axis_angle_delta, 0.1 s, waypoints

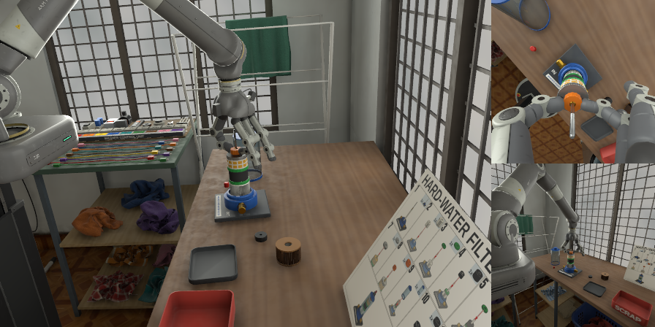R 574 235 1016, 0 0 -100, 88 -48 0, 24, tips 0 -26 157, 30 99 175, 0 22 159, -30 97 175. Base. Camera 844 -839 1437, -21 90 -38, 98 19 -8

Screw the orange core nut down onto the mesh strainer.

position: 0.2 0.3 0.1; rotation: -0.01 0.01 -1.00 28.5; gripper: 0.9; thumb: 0.0 0.9 -0.4; index: 0.0 -0.4 0.1; middle: 0.0 -1.2 -0.5; ring: 0.0 -0.3 0.1
base: 0.0 0.0 0.0
